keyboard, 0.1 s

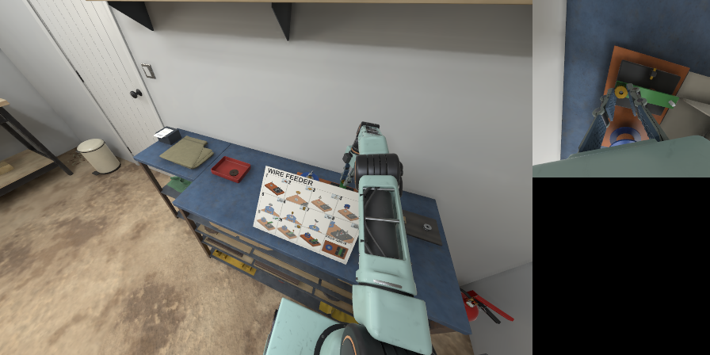R 404 654 628, 0 100 0, 11 0 -99, 26. Base. Camera 1542, 0 71 70, 100 0 0

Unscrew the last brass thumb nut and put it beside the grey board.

> q12 x26
